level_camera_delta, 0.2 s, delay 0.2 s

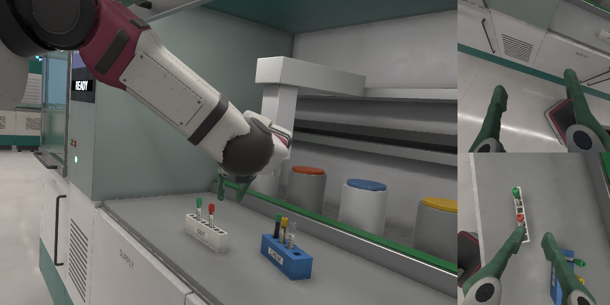R 23 207 865, -14 82 55, 97 1 24, 31. L -814 167 949, 59 63 50, 80 -41 -44, 100. Camera 360, 1 12 99, 100 -9 0

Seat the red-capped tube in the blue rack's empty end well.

R462506511498498499500 L500500500
